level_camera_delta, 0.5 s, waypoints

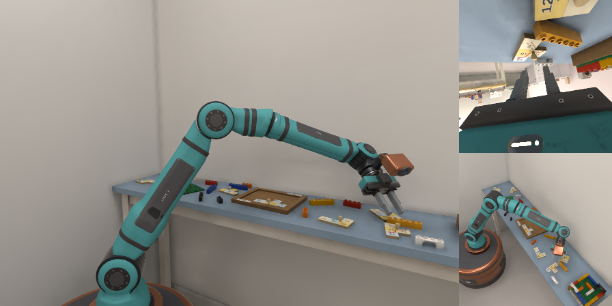R 508 309 831, 13 62 -77, 99 0 17, 30. Camera 373, 0 15 99, 100 0 0

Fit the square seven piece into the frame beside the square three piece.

R504534486
